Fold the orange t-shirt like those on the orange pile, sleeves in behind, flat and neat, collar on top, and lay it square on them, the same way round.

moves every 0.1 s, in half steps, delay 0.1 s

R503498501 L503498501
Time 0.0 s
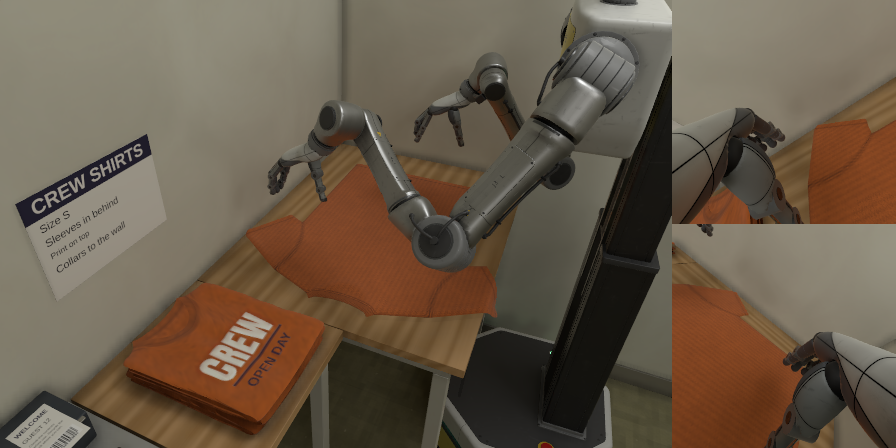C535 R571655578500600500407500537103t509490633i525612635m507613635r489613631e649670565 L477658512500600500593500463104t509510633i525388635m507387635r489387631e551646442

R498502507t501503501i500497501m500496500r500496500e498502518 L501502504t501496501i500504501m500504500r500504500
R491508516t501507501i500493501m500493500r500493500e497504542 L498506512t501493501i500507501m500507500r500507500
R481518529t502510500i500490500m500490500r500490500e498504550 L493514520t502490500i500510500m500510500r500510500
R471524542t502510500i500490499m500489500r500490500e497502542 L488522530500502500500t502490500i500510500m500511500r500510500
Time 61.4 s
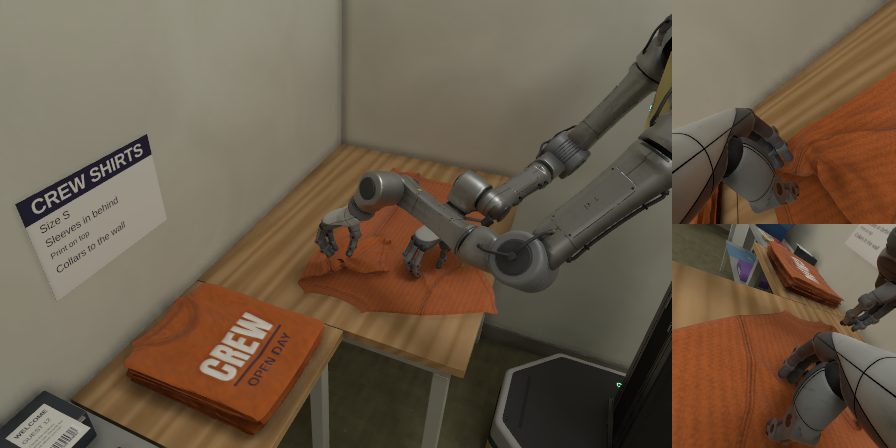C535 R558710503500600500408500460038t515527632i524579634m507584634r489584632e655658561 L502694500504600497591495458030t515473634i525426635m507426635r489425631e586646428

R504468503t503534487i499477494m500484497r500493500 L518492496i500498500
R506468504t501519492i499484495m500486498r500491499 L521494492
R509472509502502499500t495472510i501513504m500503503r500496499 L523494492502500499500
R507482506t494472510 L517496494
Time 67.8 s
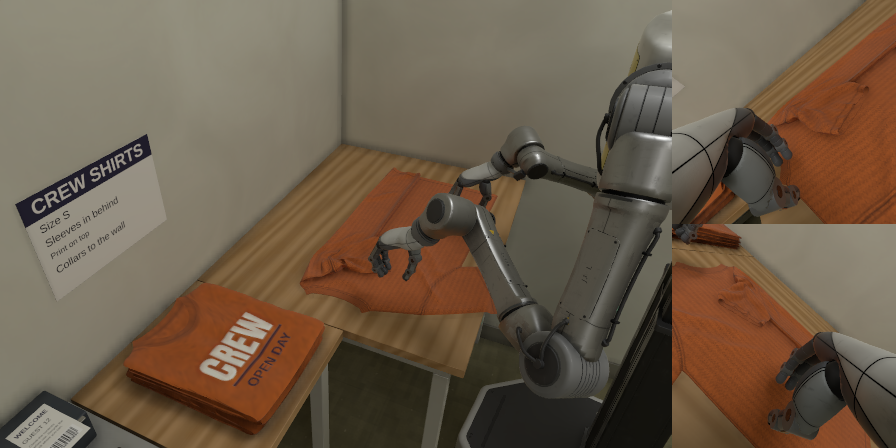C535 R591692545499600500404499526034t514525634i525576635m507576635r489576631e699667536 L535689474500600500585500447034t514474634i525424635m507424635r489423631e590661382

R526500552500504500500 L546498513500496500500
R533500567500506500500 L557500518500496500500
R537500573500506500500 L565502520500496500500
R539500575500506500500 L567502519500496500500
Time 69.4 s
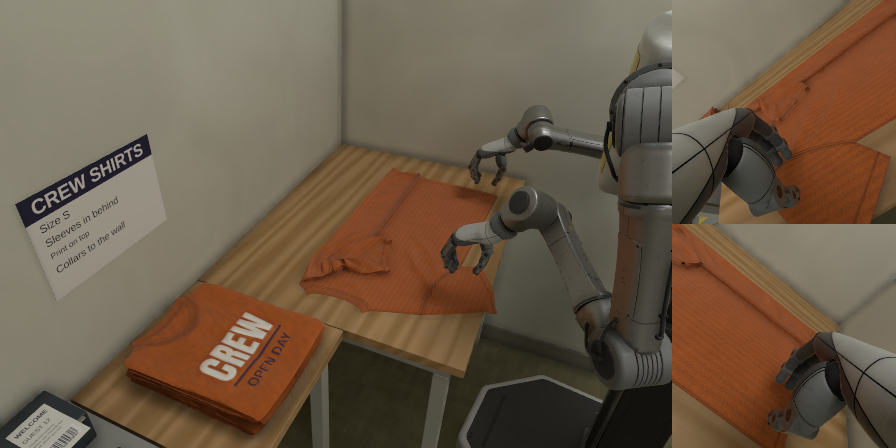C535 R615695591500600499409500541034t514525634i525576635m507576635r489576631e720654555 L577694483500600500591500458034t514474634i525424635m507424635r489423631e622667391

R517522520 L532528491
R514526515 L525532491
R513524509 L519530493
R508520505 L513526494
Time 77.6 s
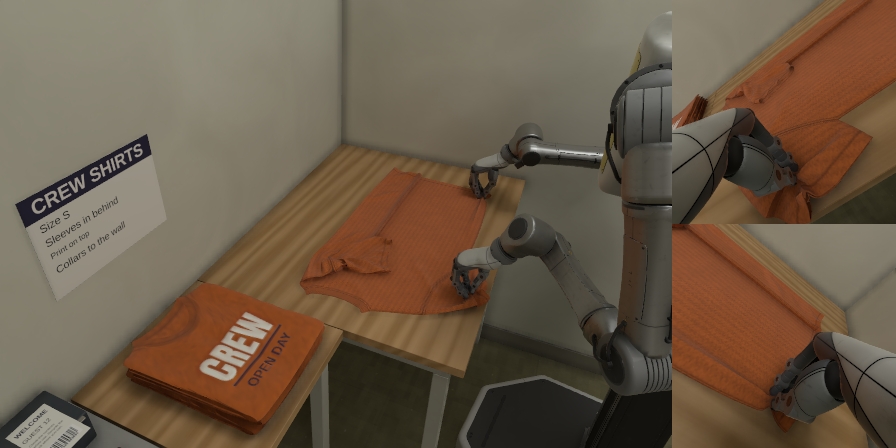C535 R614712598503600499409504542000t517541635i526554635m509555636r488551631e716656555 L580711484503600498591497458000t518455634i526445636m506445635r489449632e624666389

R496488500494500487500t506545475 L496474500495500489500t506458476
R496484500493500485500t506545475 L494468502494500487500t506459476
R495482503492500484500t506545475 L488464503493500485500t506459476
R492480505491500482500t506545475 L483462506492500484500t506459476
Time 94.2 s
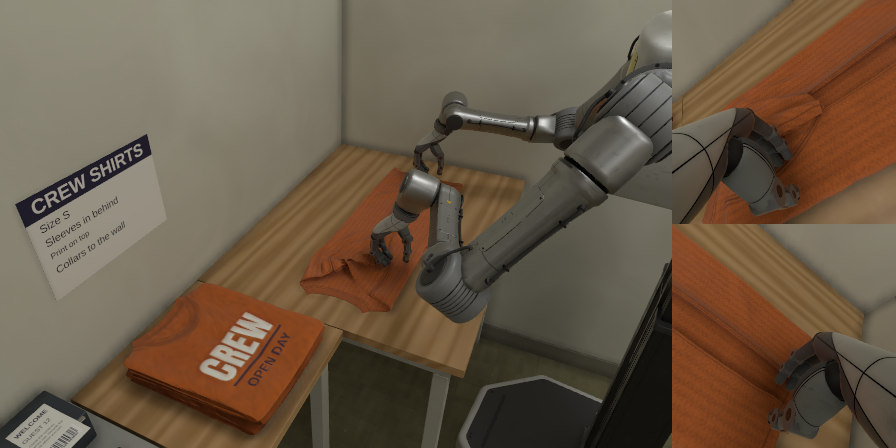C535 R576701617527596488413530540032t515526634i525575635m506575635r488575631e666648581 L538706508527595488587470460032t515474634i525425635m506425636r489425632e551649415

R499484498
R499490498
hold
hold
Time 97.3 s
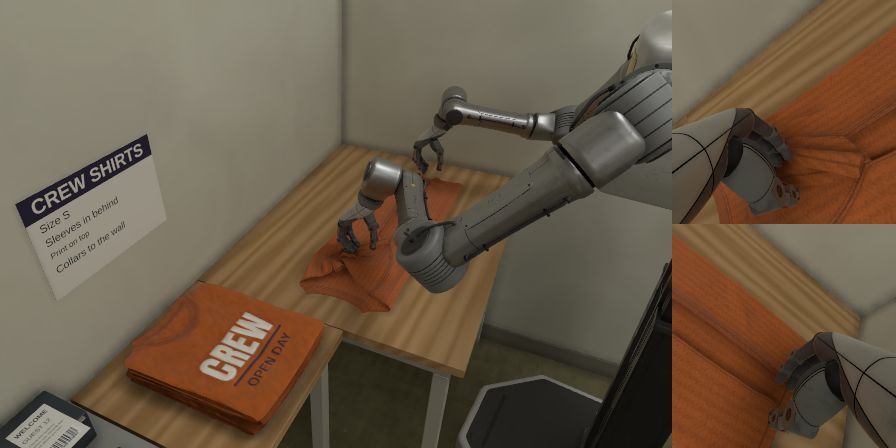C535 R576698617527596488413530540032t515526634i525575635m506575635r488575631e666648582 L516704519527595487587470460032t515474634i525425635m506425636r489425632e542641427

L478500514
L477498512
L477498512
L474498512
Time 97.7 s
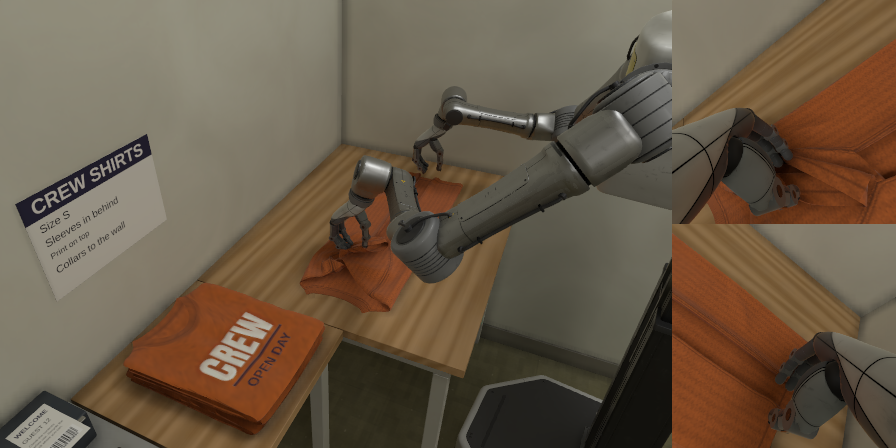C535 R576698617527596488413530540032t515526634i525575635m506575635r488575631e666648582 L510704522528595487586470460032t515474634i525425635m506425636r489425632e541639431

L476498511
L482498509
L487498506
L494498502
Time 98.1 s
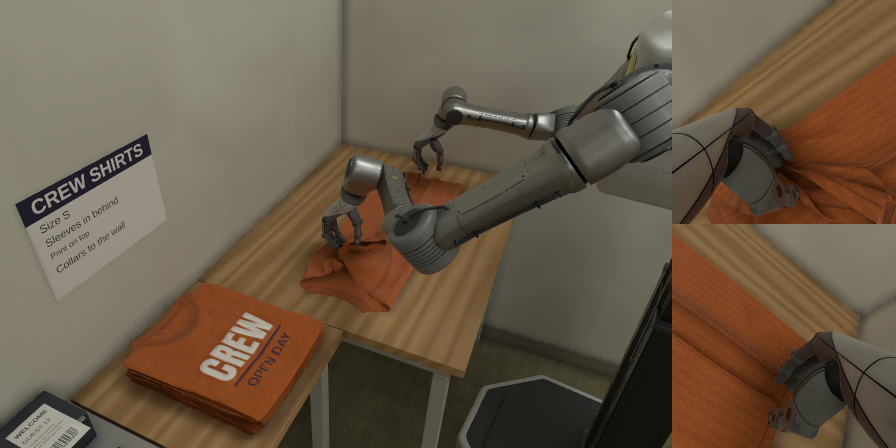C535 R576698617527596488413530540032t515526634i525575635m506575635r488575631e666648582 L506704524528595487587470460032t515474634i525425635m506425636r489425632e540638435

hold
hold
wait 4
L502498496
hold
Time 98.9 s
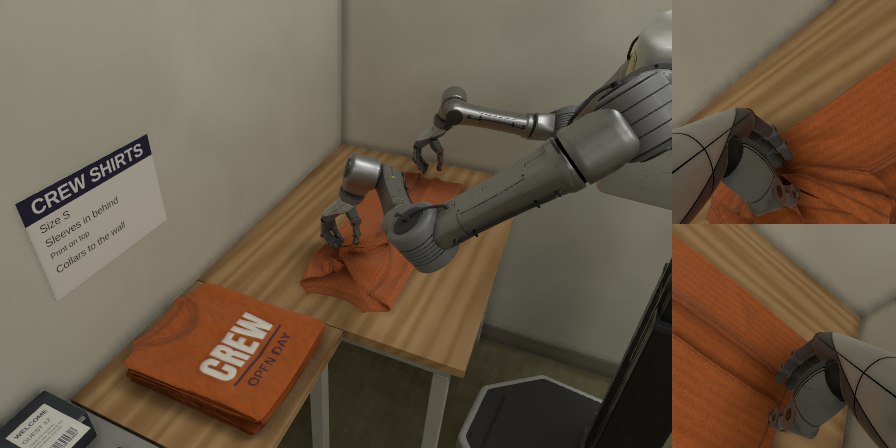C535 R576698617527596488413530540032t515526634i525575635m506575635r488576631e666648582 L506704524528595488587470460032t515474634i525425635m506425636r489425632e540637435

hold
hold
L506486498501504502500
L512470497501506502500
L522464493500508500500
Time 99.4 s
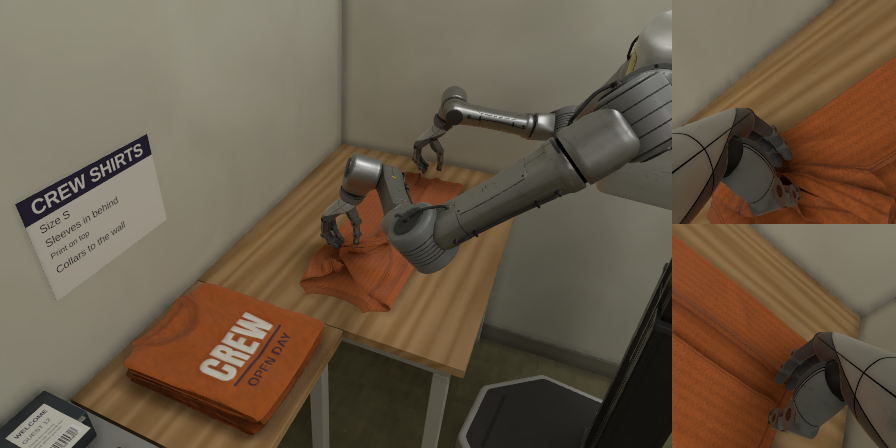C535 R576698617527595488413530540032t515526634i525575635m506575635r488575631e666648582 L507702524527596487586471459032t515474634i525425635m506425636r489425632e539637433

L531466489500512500500
L541476486500516500500
L550488482500520500500
L558496479500522500500e500502474
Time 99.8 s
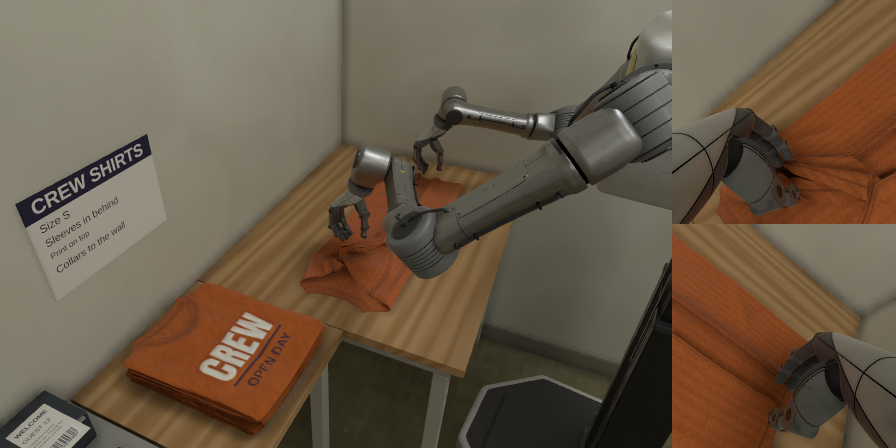C535 R576698617527595488413530540032t515526634i525575635m506575635r488575631e666648582 L514697522525596485582471450032t515474634i525425635m506425636r489425632e539638428

L561498477499522498500
L560498478499520498500
L557498478499520498500
L556506481500522500500
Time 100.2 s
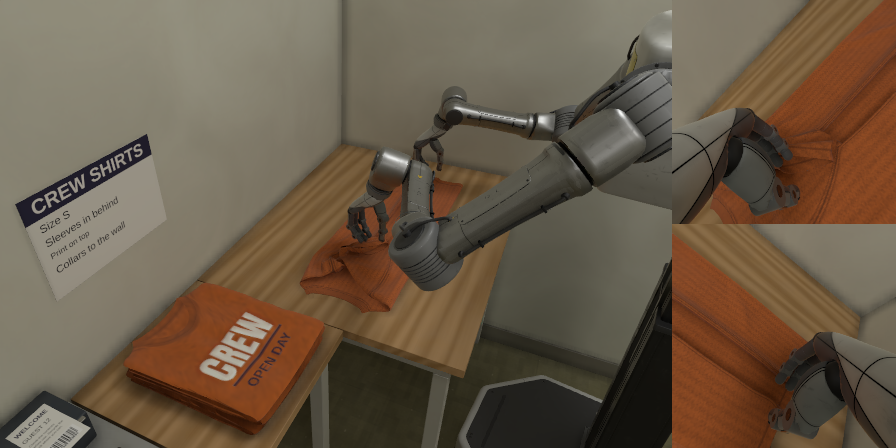C535 R576698617527595488413530540032t515526634i525575635m506575635r488575631e666648582 L526696518522596481573471438032t515474634i525425635m506425636r489425632e540639421

L553516483500522500500
L542530487499520498500
L527538494499518498500
R502498499 L512540500
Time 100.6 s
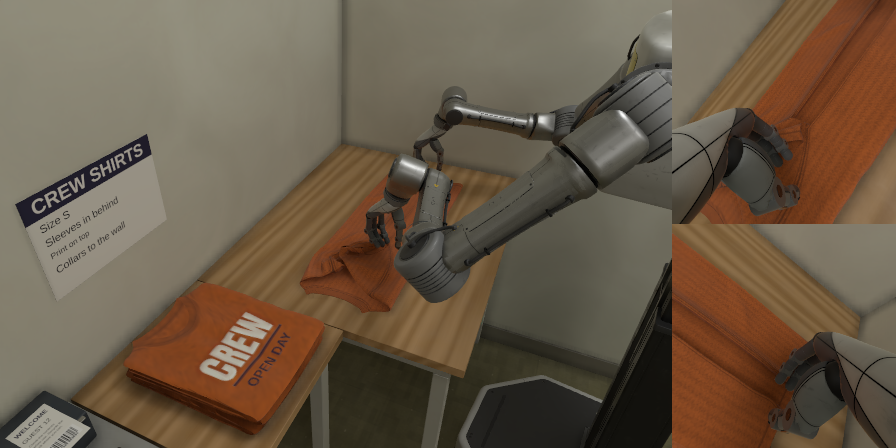C535 R576698617527596488413530540032t515526634i525575635m506575635r488575631e666648582 L536701515519596477563471428032t515474634i525425635m506425636r489425632e542641418

L503538501
L500524500502500499500
hold
hold
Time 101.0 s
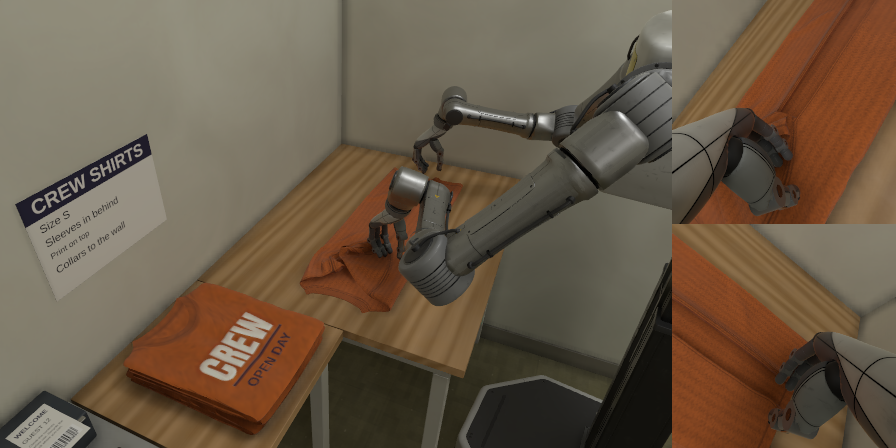C535 R576698617527596488413530540032t515526634i525575635m506575635r488575631e666648582 L536708515519595477560470426032t515474634i525425635m506425636r489425632e544643419

hold
hold
L499498503
L495498508
L490498511
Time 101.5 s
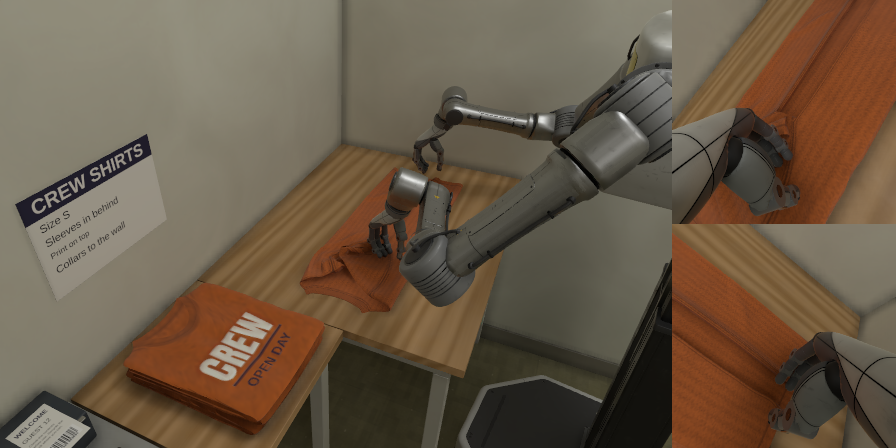C535 R576698617527596488413530540032t515526634i525575635m506575635r488575631e666648582 L536708515519596477561471426032t515474634i525425635m506425636r489425632e544643419

L487498513e490490521
L485496517
L481494522
L482496524
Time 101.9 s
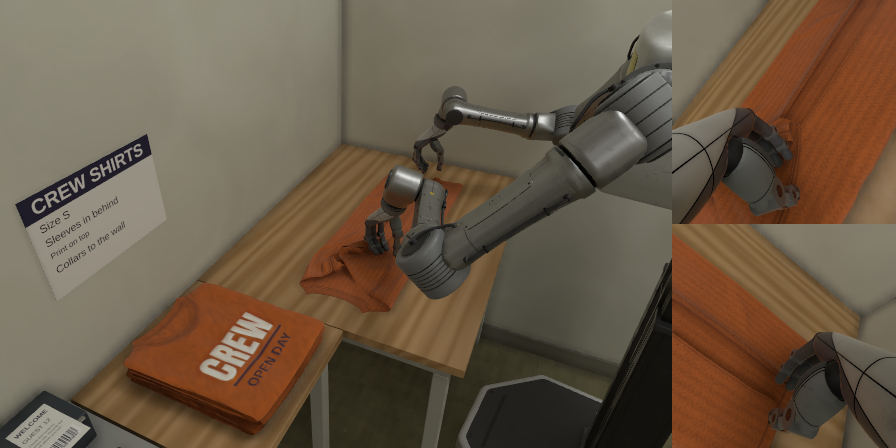C535 R576698617527596488413530540032t515526634i525575635m506575635r488575631e666648582 L533707519519596477560470426032t515474634i525425635m506425636r489425632e542641424

L482496524
L481494522
L482494521
L481494522
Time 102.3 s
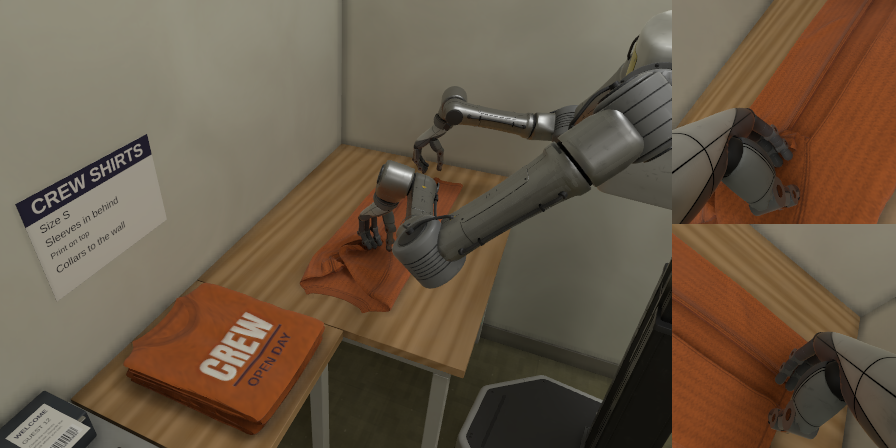C535 R576698617527596488413530540032t515526634i525575635m506575635r488576631e666648582 L529707525519595477560470426032t515474634i525425635m506425636r489425632e541640429

L481494522
L481496522
L482496524
L484496522
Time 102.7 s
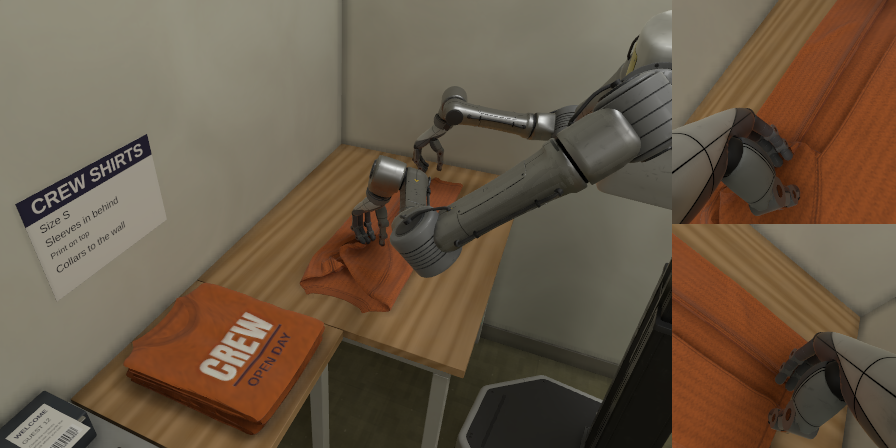C535 R576698617527596488413530540032t515526634i525575635m506575635r488575631e666648582 L524706530519595477560470426032t515474634i525425635m506425636r489425632e540638435

L482496521
L484496520
L487496518
L489496512
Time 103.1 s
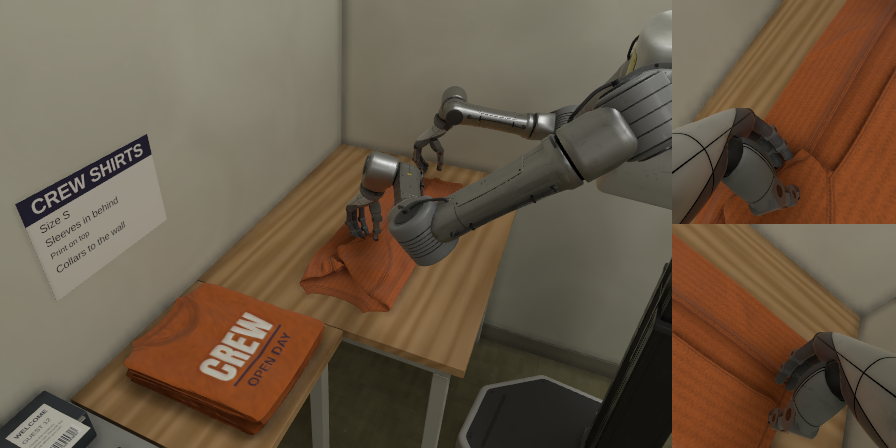C535 R576698617527596488413530540032t515526634i525575635m506575635r488575631e666648582 L521706535519595477560470426032t515474634i525425635m506425636r489425632e540636441

L493496507
L497498502
hold
hold
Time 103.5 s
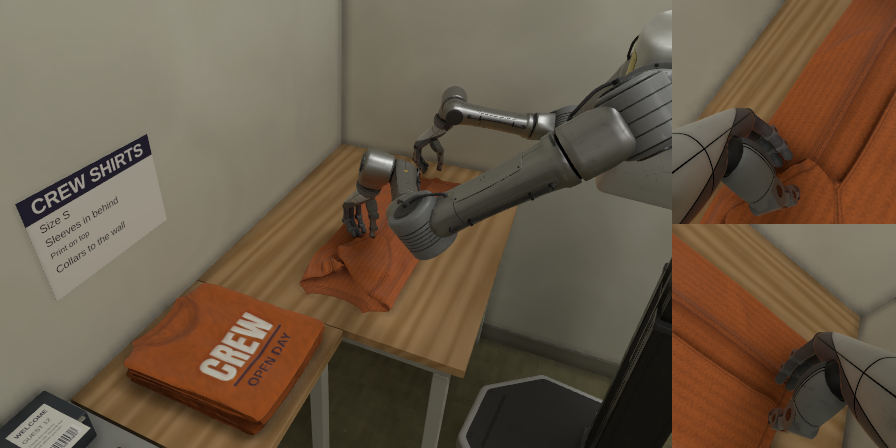C535 R576698617527596488413530540032t515526634i525575635m506575635r488575631e666648582 L519706537519596477560471426032t515474634i525425635m506425636r489425632e540636442

hold
R500492488 L499492498501500502500
R497488481501500502500 L496486498502502503500
R496482472501498502500 L493478497504502502500
R495478463500496504500 L493472497504502502500
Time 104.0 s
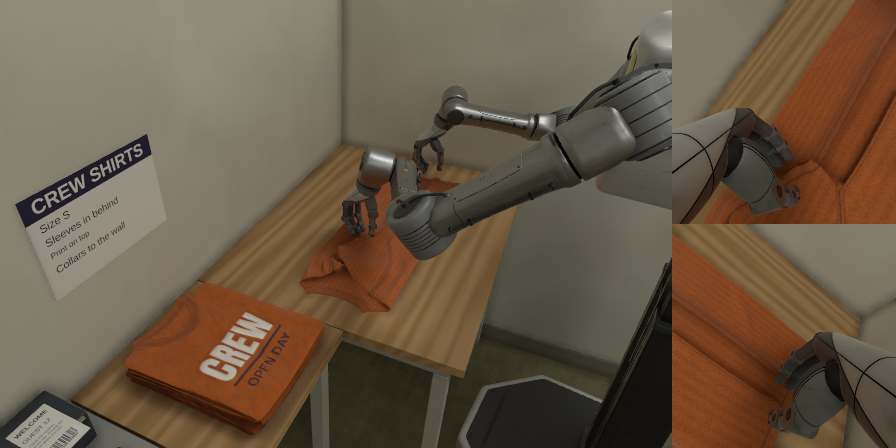C535 R576696614526596488413529540032t515526634i525575635m506575635r488575631e667648581 L518703537517596478560472425032t515474634i525425635m506425636r489425632e539635441

R493476455 L489468498505504504500
R491476449502498503500 L488468496506506506500e484484489
R486480438502496503500 L486474493508506505500
R482488428500496504500 L483480492508506505500
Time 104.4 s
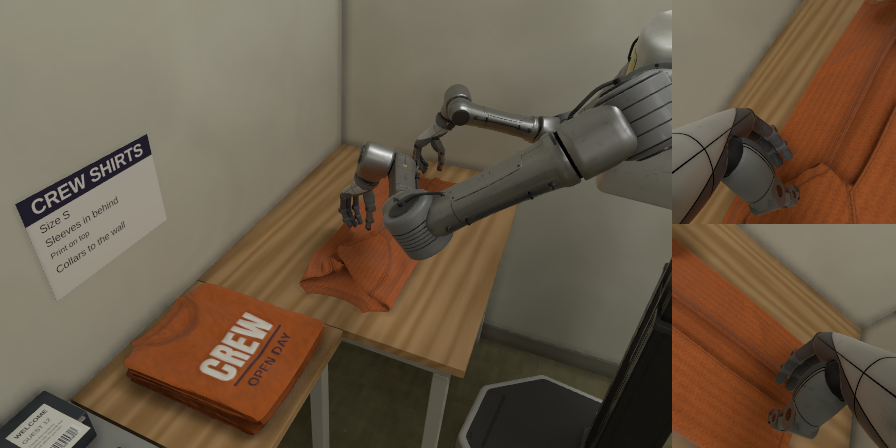C535 R573692604524597490411526538032t515526634i525575635m506575635r488575631e668651578 L516697537513597482558478422032t515474634i525425635m506425636r489425632e536633438

R477494420502496506500 L482488490507506503500
R474496415502496506500 L480492484507506503500
R473498410500496504500 L479494478507508503500
R472500409502496503500 L478494476507508503500
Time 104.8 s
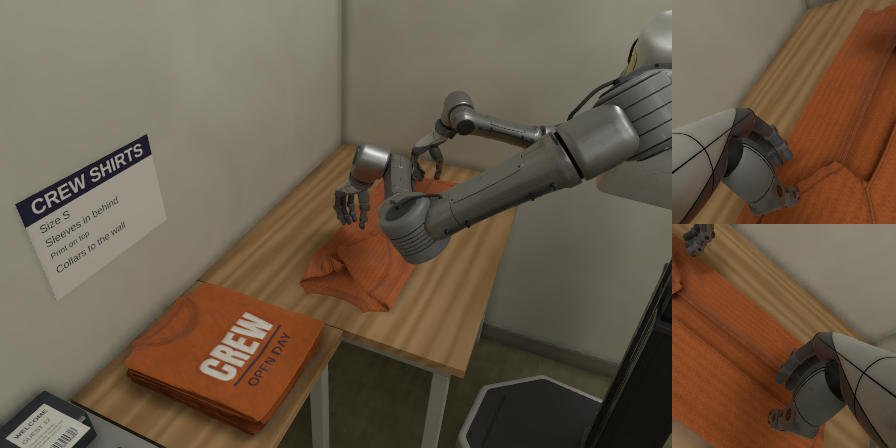C535 R568691586520598492409522536032t515526634i525575635m506575635r488575631e666656570 L511696534510599486555483418032t515474634i525425635m506425636r489425632e535632433

R470500405502496503500 L476496473507508503500
R469498403500494504500 L476496470505508504500
R470498401500494504500 L474494467505506504500
R470500401502496506500 L473494465507506503500
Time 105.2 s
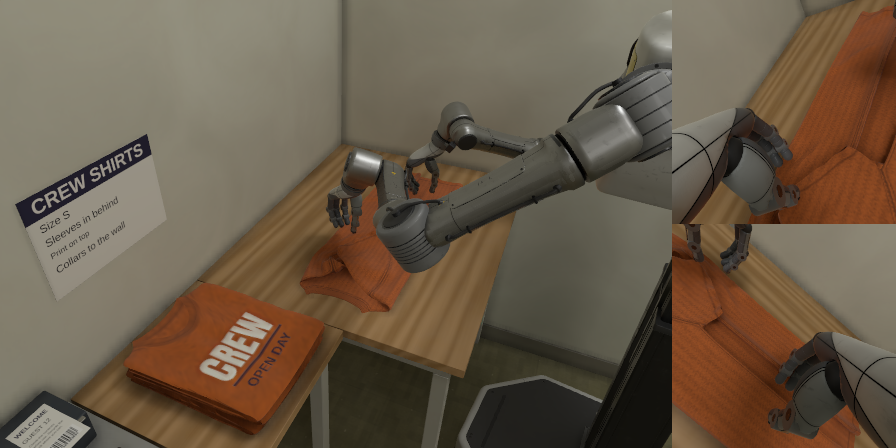C535 R561691566517598494407518533032t515526634i525575635m506575635r488576631e661660561 L505695528507599489551488415032t515474634i525425635m506425636r489425632e533631426

R468500402502496506500 L474496462507508503500
R468498402500496504500 L475496461507508503500
R467498400500496504500e464506462 L474496460507508503500
R467500400502494506500e463496486 L474498460504508502500
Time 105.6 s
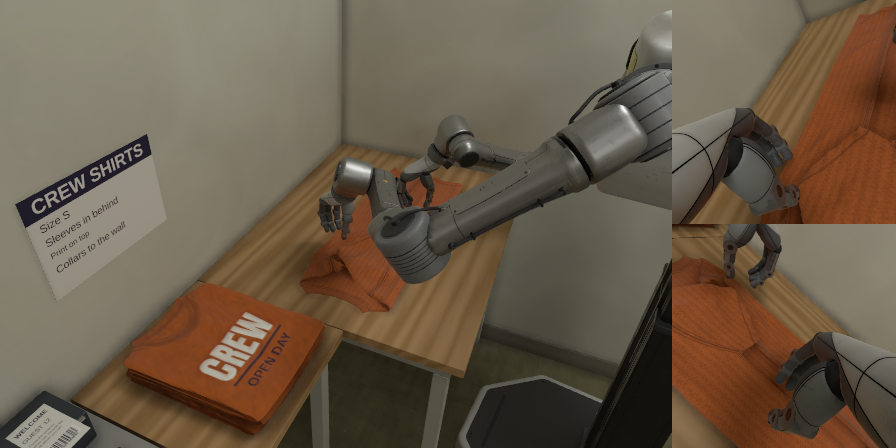C535 R554692548514599495406515531032t515526634i525575635m506575635r488575631e656663553 L500694522504600494546492412032t515474634i525425635m506425636r489425632e532629419

R466500403502494506500e459488503 L474498460504506502500
R467500405500496504500e450478515 L475496461507506503500
R468500406500496504500e445476511 L477496460507508503500
R470500408500496504500e444476505 L477496460505508504500
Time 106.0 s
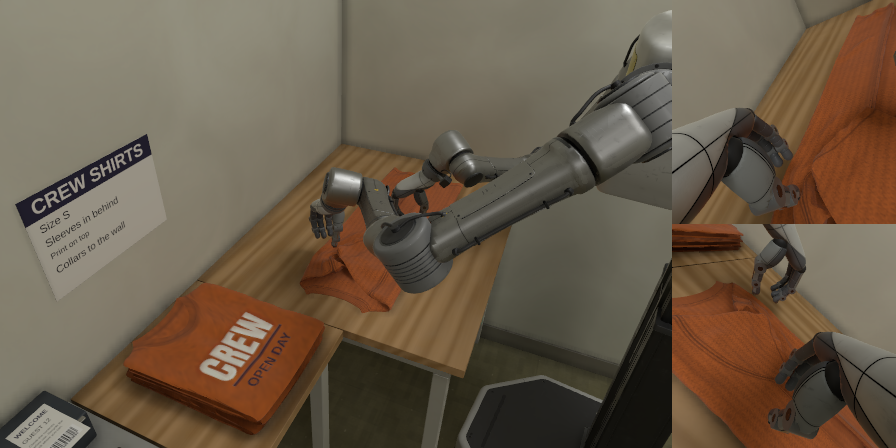C535 R546692525511599498404511527032t515526634i525575635m506575635r488576631e644659552 L493694512502600498541498409032t515474634i525425635m506425636r489425632e531626408

R470500408499496506500e447484484 L479498459505508504500
R469500411500496507500e452494462 L480498461507508503500
R471500414502496506500 L482498464507506503500
R472500416500496504500 L483496466507506503500
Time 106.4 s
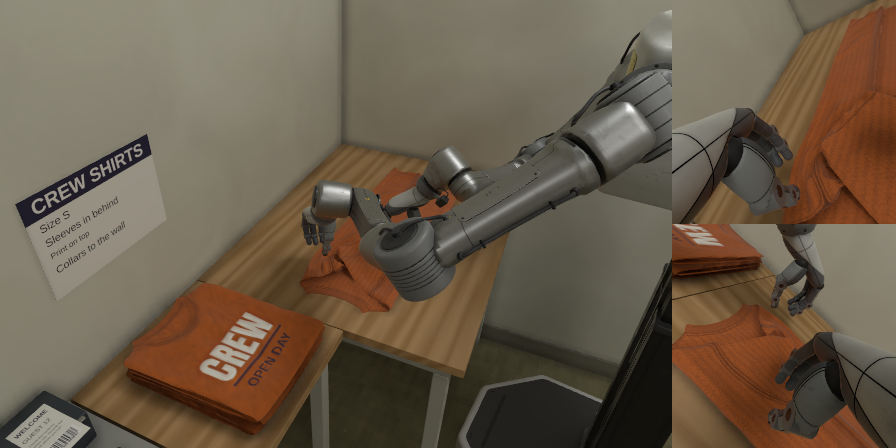C535 R538693505507600499403507525032t515526634i525575635m506575635r488576631e634658545 L488694504499600502536502407032t515474634i525425635m506425636r489425632e530623400

R473504420499498503500 L485500469504506502500
R470506424499504503500e460490445 L484504472503506501500
R472514430499506503500e454480461 L487512475503504501500
R473518436499508503500e447470477 L489516476503504501500
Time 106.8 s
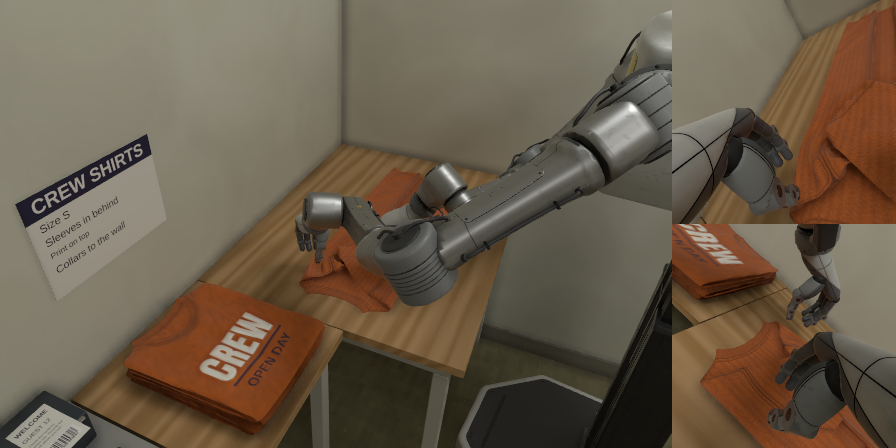C535 R532695489505600499404506526032t515526634i525575635m506575635r488576631e625655534 L484696498498600506532506405032t515474634i525425635m506425636r489425632e530620396

R477520446499508503500e449468483 L493520478503504501500
R480520454499506503500e455470481 L493516481
R484518460498504501500e460472483 L495514484501502502500
R487514468500504500500e464474485 L497512488501502502500
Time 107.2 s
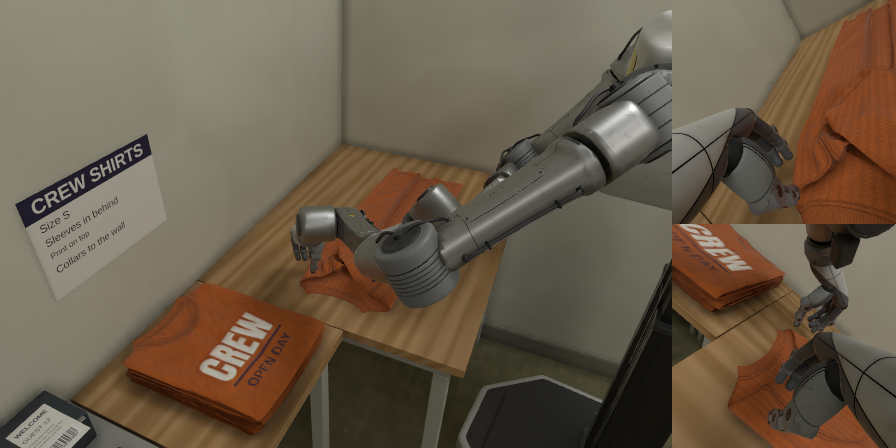C535 R527699478504600499405505531032t515526634i525575635m506575635r488576631e616649530 L482700494498600507530507405032t515474634i525425635m506425636r489425632e530620395

R491510475e471478488 L499510491501502502500
R494506483498502501500e479484490 L500506493
Re490490495 L502502496
R502500499
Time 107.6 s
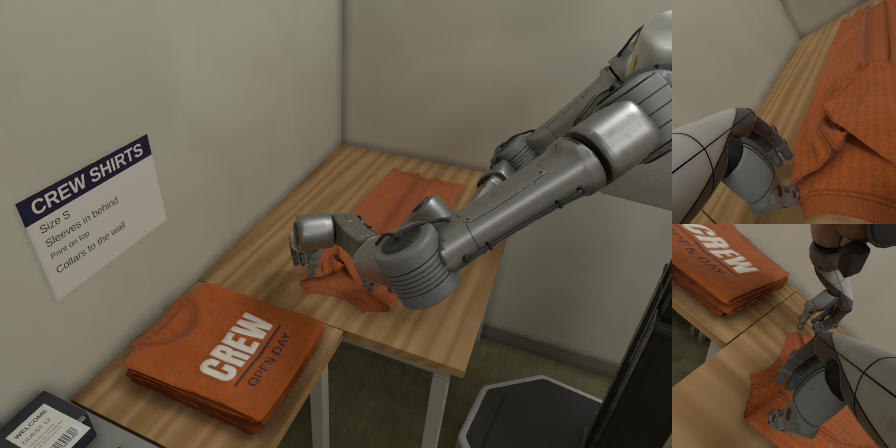C535 R525701474504600498406505533032t515526634i525575635m506575635r488576631e612646528 L481702492497600508529508405032t515474634i525425635m506425636r489425632e530620394

R503498501
hold
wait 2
R504498502 L504496502
L505496504
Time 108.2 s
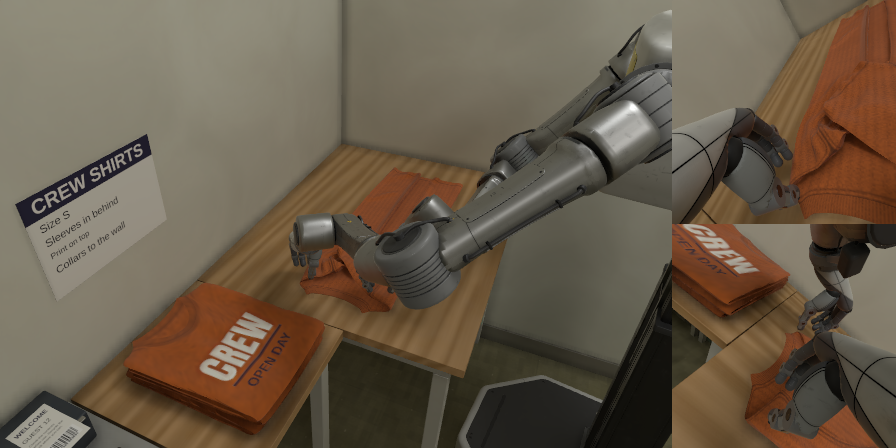C535 R525701474504600498406505532032t515526634i525575635m506575635r488576631e612646528 L482702492497600508529508405032t515474634i525425635m506425636r489425632e530620394

R504498502 L505496504
hold
hold
R503508501501500502500e494496502 L503508501
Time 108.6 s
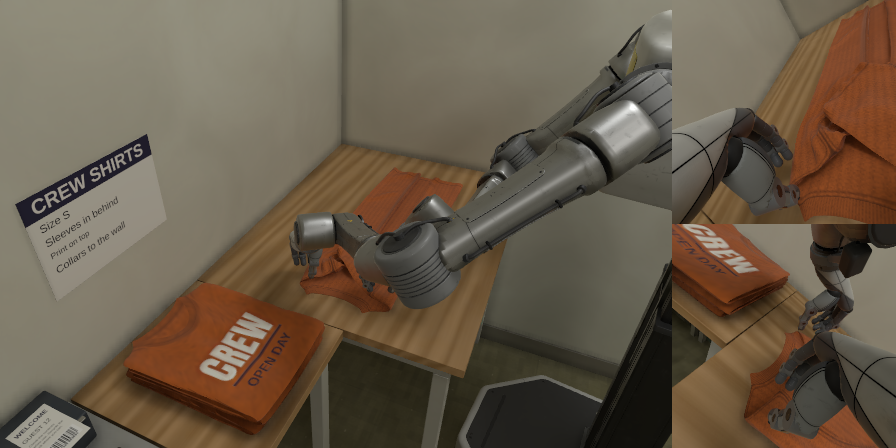C535 R525701474504600498406505532032t515526634i525575635m506575635r488576631e612646529 L482702493497600508529508405032t515474634i525425635m506425636r489425632e530620394

R503520501e491494504 L504520502
R502528503e486488504 L505526504
R503528501e484484505 L505528504
R503528501e485486502 L507528503
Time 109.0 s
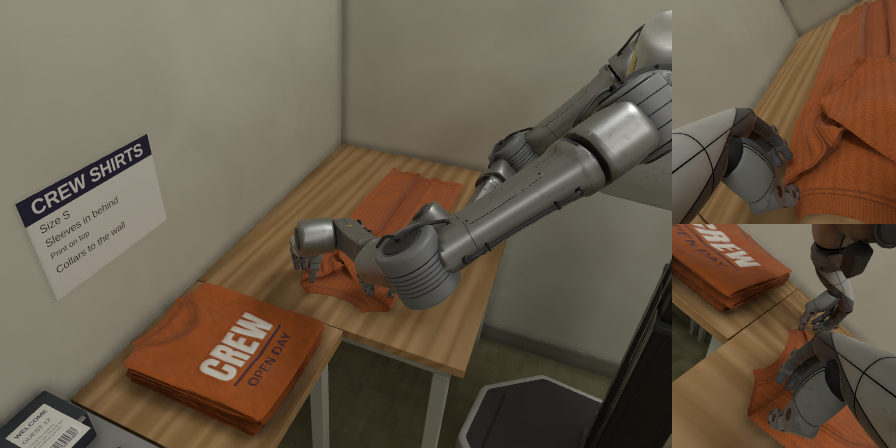C535 R525707474504600499406504533032t515526634i525575635m506575635r488576631e610644530 L482707493498600508529508404032t515474634i525425635m506425636r489425632e531623397

R504524502e490492499 L506524501500500500500
R504512502501500502500e493496497 L504512502
R503502501
R503498501500500500500
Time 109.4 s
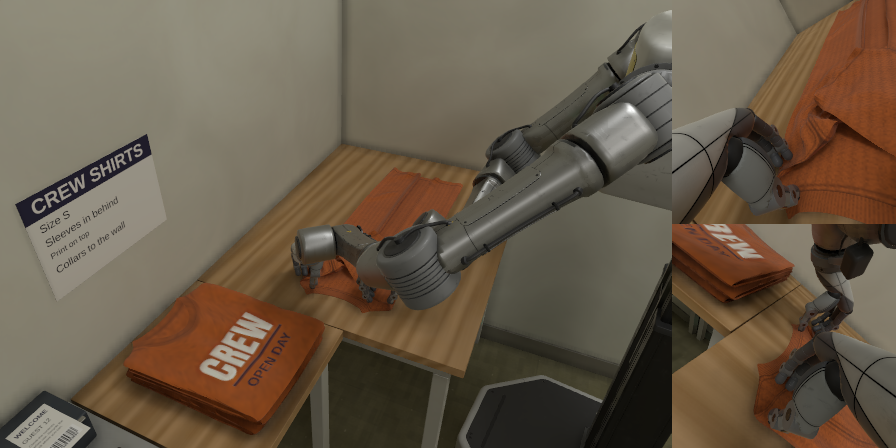C535 R525711475503600499406503533032t515527634i525575635m506575635r488576631e609643530 L482711493498600508529508405032t515474634i525425635m506425636r489425632e532624398

hold
hold
hold
R503502501 L503500501
R503504501 L503502501
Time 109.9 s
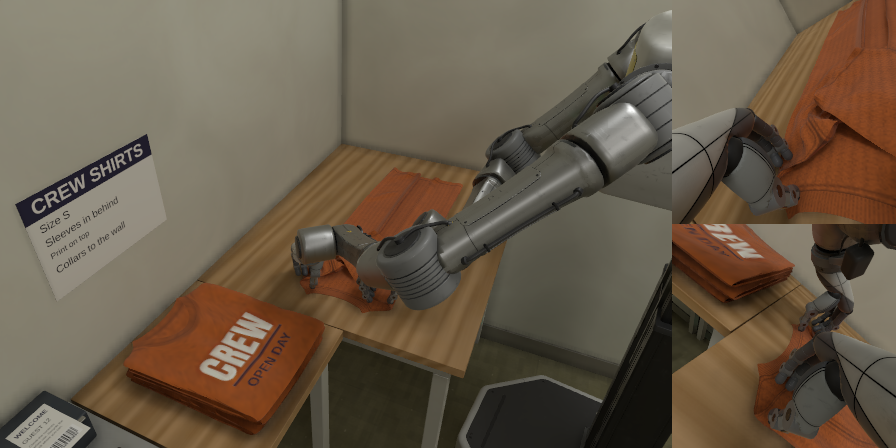C535 R525711475504600499406504533032t515527634i525575635m506575635r488576631e609643530 L482711493498600508529508405032t515474634i525425635m506425636r489425632e532624398

R503506501 L503502501
R503506501 L503502501
L503502501
Rm500500501 L503502501
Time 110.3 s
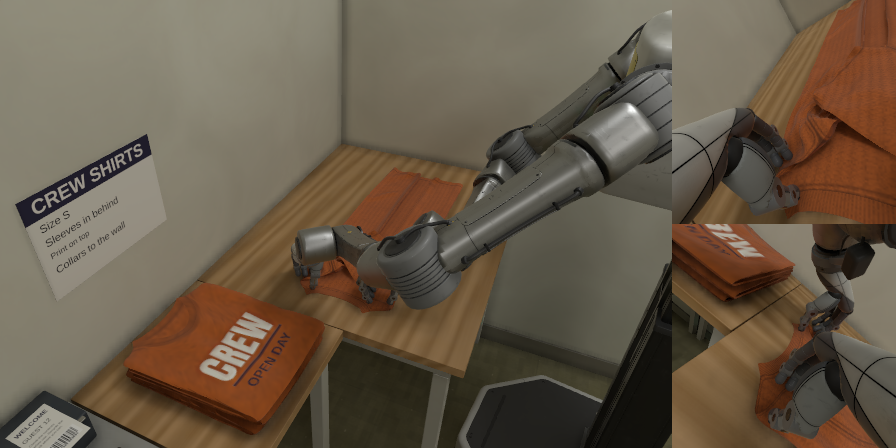C535 R525711475503600499406503533031t515527634i525575635m506575635r488575631e609643530 L482711493498600508528508404032t515474634i525425635m506425636r489425632e532624399

L503504501
Rt500499500i499500500
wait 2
Rm501501501
R503506501 Li500499500
Ri501501500
R504504500 Lt500499501
hold
Lm500500499
Rm500501501 L504506500
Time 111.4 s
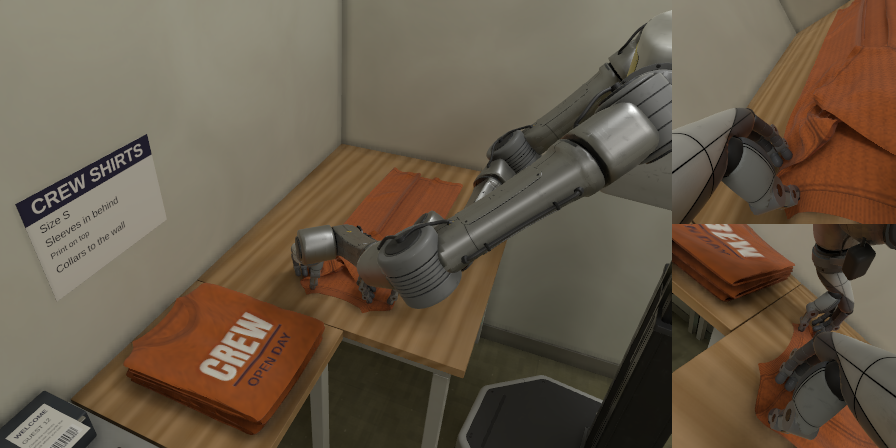C535 R525711475503600500406503533032t515527634i525575635m507575635r488576631e609643530 L482711494497600507529508404032t514474635i525425635m506425635r489425632e532624399

Lt500499500m500499500
Rt500501500i500499500m500499500r500499500 Lt501495499i500501500m500501500r500502500
R501504502t501504500i500495500m500495500r500495500 L503506498t501493499i500504500m500504500r500506500
R498504501 L503504498m500504500
R497504502t501504500i500495500m500495500r500495500 Li500505500m500504500r500506500
R497504502t501504500i500495500m500495500r500495500 Lt500497500i500505500m500504500r500506500
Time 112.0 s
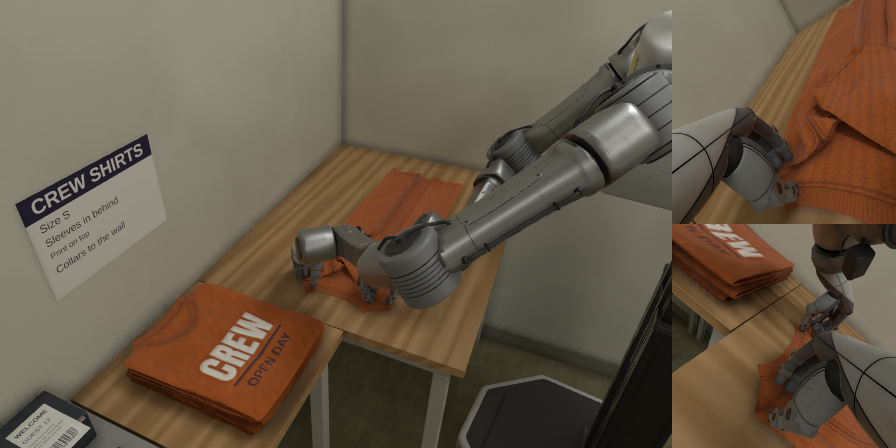C535 R524711475503600499406503533026t515528634i525571635m507570635r488571631e608643529 L482711493498600507528508404024t515468634i525428635m506428635r489430632e532625399

R498504504t501504500i500495500m500496500r500495500 L503504498i500505500m500504500r500506500
R498504504t501505500i500495500m500496500r500495500 Lt500497500i500505500m500504500r500506500
R498506504t501505500i500495500m500496500r500495500 L503506498t501496500i500506500m500504500r500506500
R498506504t501506500i500495500m500496500r500495500 L503506498i500506499m500504500r500506500
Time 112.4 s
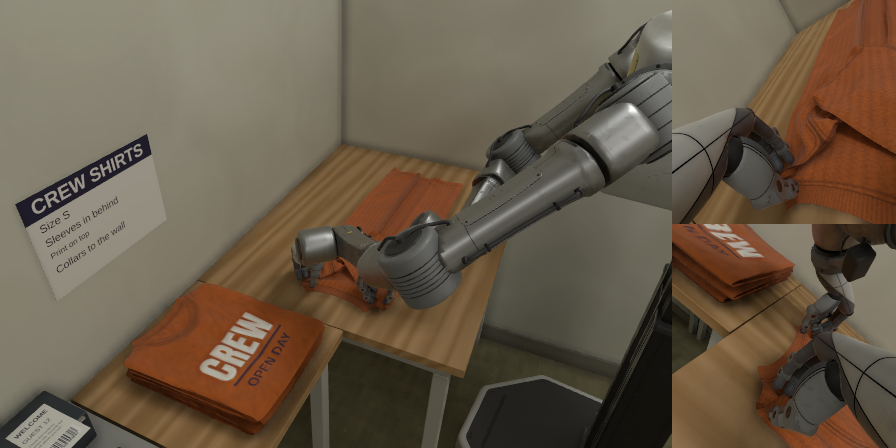C535 R523711475504600499405504532019t515530635i525565635m507566635r488565631e608643529 L482711493497600508528508404017t516466634i525433636m506433635r489438632e532625399

R496506505t500502500i500495500m500496501r500495500 Lt501496500i500507499m500505500r500506500
R496506505i500494500m500496501r500495500 L505506497t501496500i499507499m500505500r500506500
R496506505i500494500m500495500r500495500 Lt501496500m500505500r500506500
R498504504i499494500m500495500r500495500 L502506496t501496500i499506500m500505500
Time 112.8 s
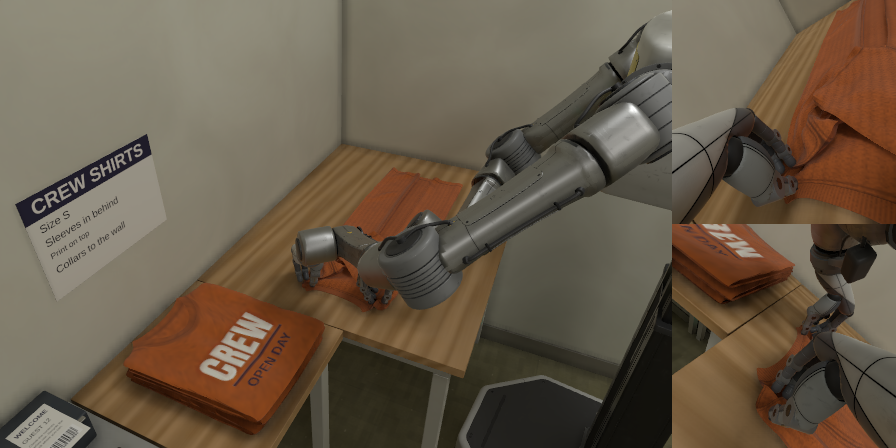C535 R522711475504600499405504532013t515530635i525559636m507560635r488559631e608642529 L482712493497600508528508404008t516463634i525439636m506438635r489445632e532625399

Ri499494499m500495500r500495500 L502506496t501495500m500505500
R500506504i500495499m500495500r500495500 Lt501495500i500506500m500505500
Rm500494500 Lt501494500i500508499m500506500
R502504503t502514497i499496498m500498499 Lt501494500m500506499
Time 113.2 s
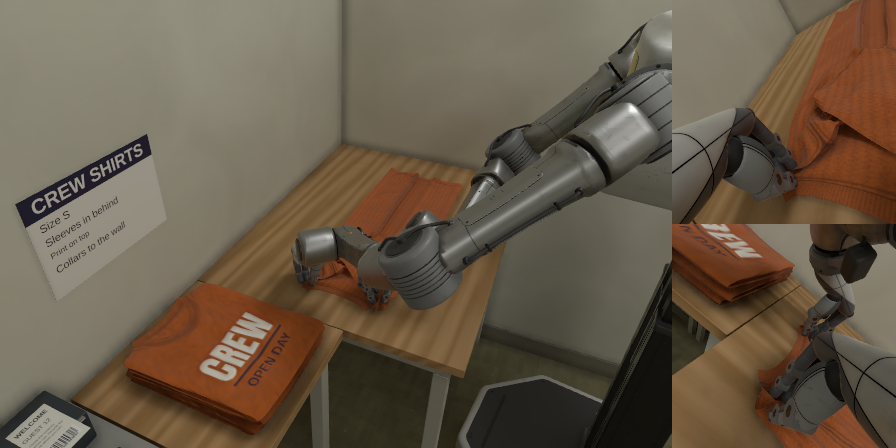C535 R522711476504600499405504532008t515529635i525552635m507555636r488553632e607642528 L482711493497600508528509405001t517459635i525442637m507442636r489448632e532624398

Rt504531490i496488494m499494496 Li499504499m500502499
Rt506544481i494481490m499490494 Lt502481493i497512496m499507496
R501504502t506545478i494480489m499488494 Lt504465484i494521491m499513494
Rt506544477 Lt507454474i492527486m499517492
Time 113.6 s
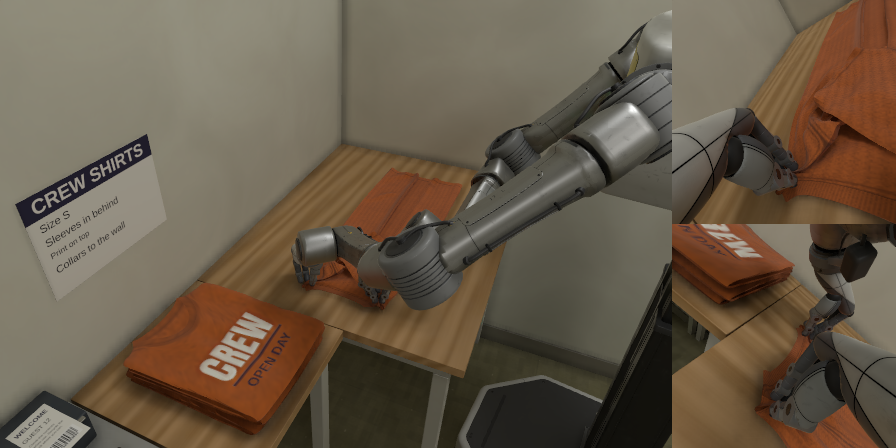C535 R522711476504600499406504533000t516535634i524549634m508552634r488552631e607642528 L482711493497600508528508405000t517458636i526445636m506443636r489448632e532624398

Rt506544477m499488493 Lt507455474
Rt506544477m502490494 Lt507455474m499516491
Rt506543478m502490495 Lt506455474
Rt506543478 Lt506456474
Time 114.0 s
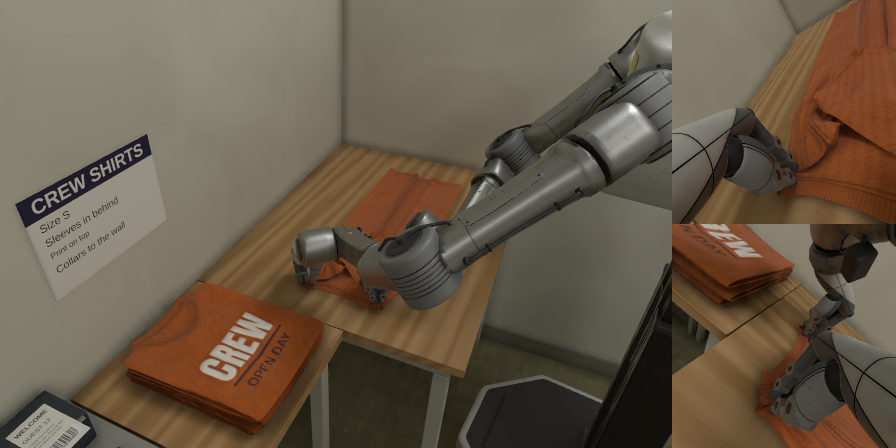C535 R522711476504600499406504533000t516536634i525549634m504550634r488551631e607642528 L482711493497600508528508405000t517457635i526445636m504447636r489449632e532624398

Rt506544478m499488494 Lt506456475
Rt506544477 Lt506456475
Rt506544477 Lt506456475
Rt506544477 Lt506456475
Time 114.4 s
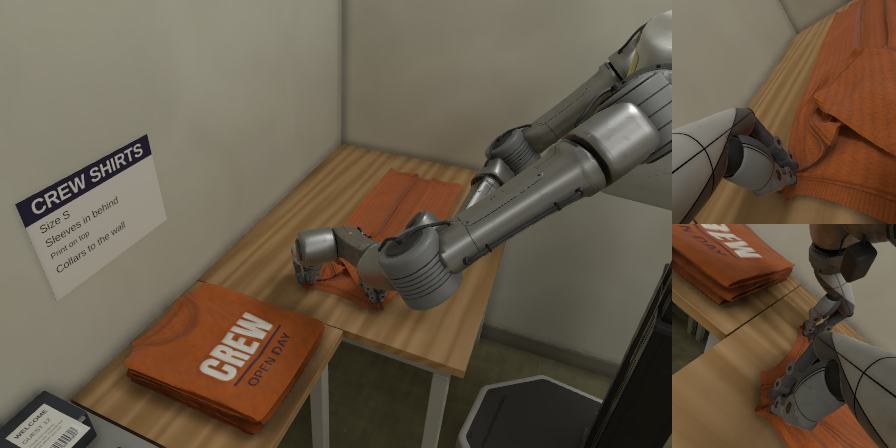C535 R522711475503600499405504533000t516537634i525550634m507552635r488551631e607642528 L482711493498600508529508405000t517457635i526445636m508446636r489449632e532624398

Rt506544477 Lt506456475
Rt506544477 Lt506456475
Rt506544477 Lt506456475
R501498502497500502500t506544477 L504500500498502501500t506456475
R501488502493500504500t506544477e496494519 L504490500492502503500t506456475
R501472502487500506500t506544478e492484539 L504474502487500506500t506456475
R502458499481500507500t506544478e489478550 L504458502482500509500t506456475m497514492
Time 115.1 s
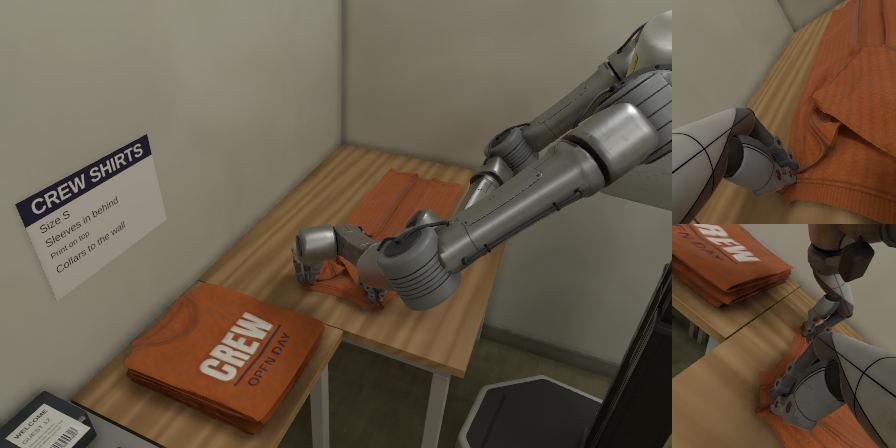C535 R521709475501600494405503532000t516538634i525550634m507552635r488551631e607641533 L482709493496600503528504404000t517456635i526445636m508445636r489449632e532624398

R503450498479500508500t506544477m498486492e490476554 L504450502479500508500t506456475
R504448495478500510500t506544477e495482548 L504446502478500510500t506457475
R500446496478500510500t506544477m498486492e504492540 L502446499476500511500t506457475
R498448494476500511500t506544477e511500531 L501446497476500511500t506457475
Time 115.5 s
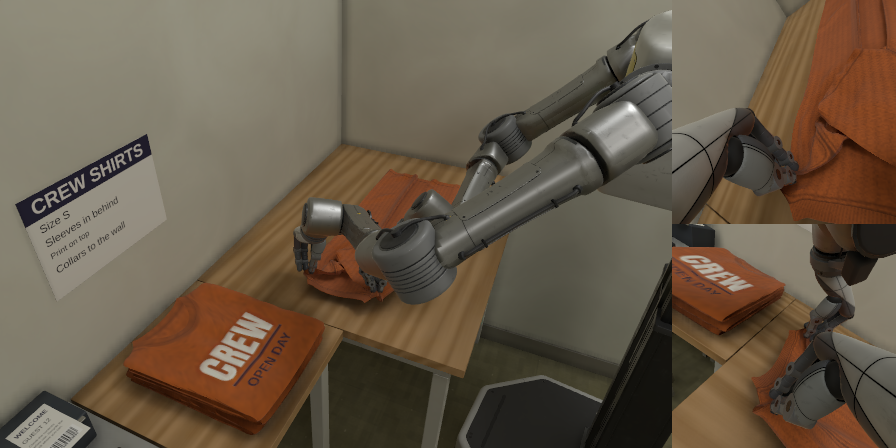C535 R521698474494598479405501532000t516538634i525550634m507552635r488551631e606638544 L482699492489599487528491404000t518455635i526445636m505447635r489449632e529619398

R499450491476500511500t506544477 L500448496478500510500t506457475
R499450491478500510500t506544477 L498448494479500511500t506457475
R498448489478500510500t506544477 L499448491478500510500t506458475
R496450491479500511500t506544477 L498448489478500510500t506458475
